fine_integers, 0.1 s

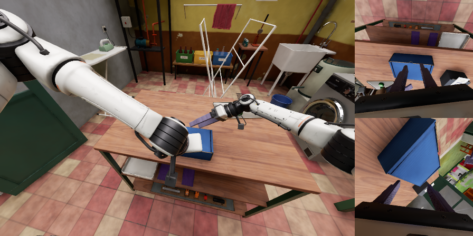R 598 -47 906, 1 78 -63, -56 53 64, 91. L 411 10 953, 45 -12 -89, -8 98 -17, 40. Base. Head 6 43. Camera 152 9 1366, 73 8 -68, 11 -99 0
59844,-4699,90607,-7587,25071,11939,9120,41086,952,95282,-1592,26715,-2075,4000,0,0,0,1061,7514

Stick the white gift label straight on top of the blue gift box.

60272,-7771,95008,-7610,25071,11935,9120,42436,4199,94555,-3269,26377,-3519,4000,13,2,2,1040,7515
